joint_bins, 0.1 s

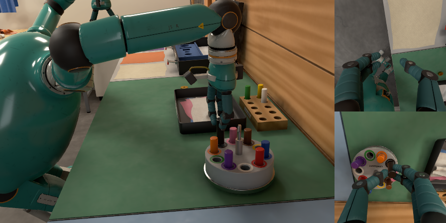R joints 103 138 -76 88 116 -94 -87, 292 -650 116, 2 4 -100, 42 90 4, 7, tips 0 -12 145, 12 14 146, -12 12 146. L joints 145 85 -70 108 -58 113 17, 426 245 232, 1 0 -100, 71 -71 0, 42, tips 0 30 146, 12 -29 147, -12 -29 146. Torso joints 296. Base. Camera -164 -1115 433, 51 76 -40, 81 -58 -7

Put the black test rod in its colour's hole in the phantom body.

128 128 127 129 128 129 128 0 128 128 128 128 128 128 128 128 128 128 128 128 128 128 128 128 85 128 128 128 128 128 128 128 128 128 128 128 128 128
